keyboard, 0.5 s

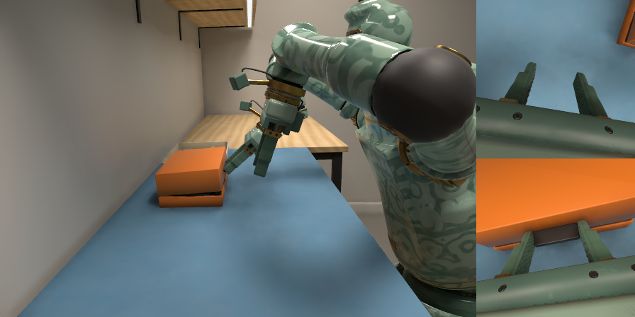R -28 238 888, -75 67 2, 3 0 100, 60. L 36 170 628, -32 95 0, 2 1 100, 53. Base. Camera 1087, -1 24 97, 100 3 0

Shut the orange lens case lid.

R> d2 f6 x6
